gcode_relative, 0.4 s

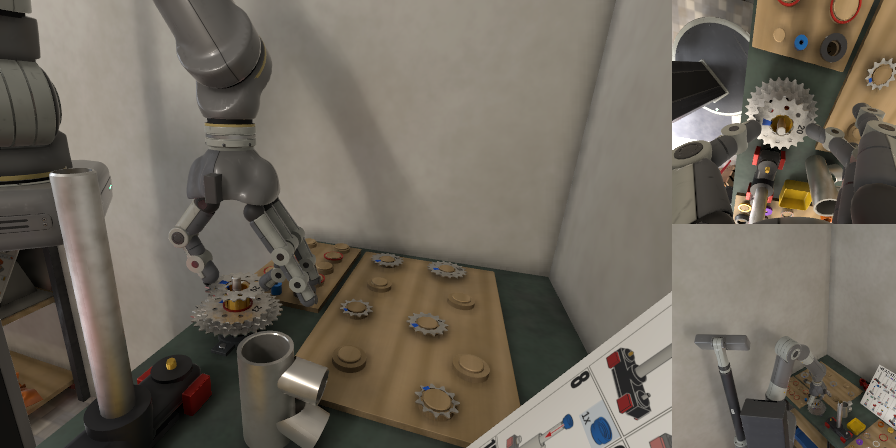R 342 -220 92, 0 0 -100, 84 -55 0, 58, tips 0 -42 168, 30 98 175, 0 39 172, -30 103 173. Camera 259 -678 320, 43 85 -31, 90 -44 4

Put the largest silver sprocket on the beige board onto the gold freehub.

G91 G1 X0.6 Y1.6 Z-0.9 A-3.6 B1.9 C-0.6 S43.0
